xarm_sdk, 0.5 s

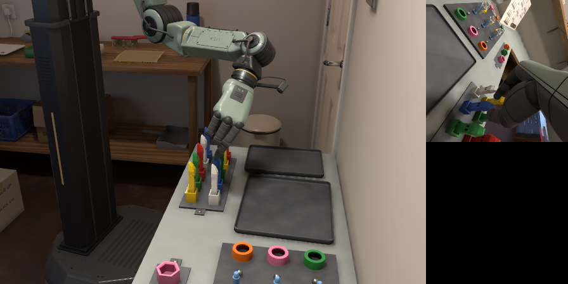R 546 -333 130, -38 -7 -92, 16 -99 1, 12, tips 20 34 149, 20 78 150, 8 52 86, -13 49 78. Base. Camera 864 -1290 617, -30 85 -42, 94 34 1
arm.set_servo_cartesian([546.4, -333.0, 129.6, 179.2, 22.6, 8.7])
arm.set_gripper_position(89)
arm.move_thumb(19.7, 34.2, 148.8)
arm.move_index(20.4, 78.3, 150.1)
arm.move_middle(8.3, 52.4, 85.6)
arm.move_ring(-13.4, 49.1, 78.0)
base.move(0.0, 0.0, 0.0)

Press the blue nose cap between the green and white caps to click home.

arm.set_servo_cartesian([535.8, -335.6, 145.5, 180.2, 3.1, 10.2])
arm.set_gripper_position(2)
arm.move_thumb(18.8, 43.1, 148.8)
arm.move_index(21.2, 69.6, 150.2)
arm.move_middle(7.5, 52.9, 89.8)
arm.move_ring(-13.4, 48.1, 79.6)
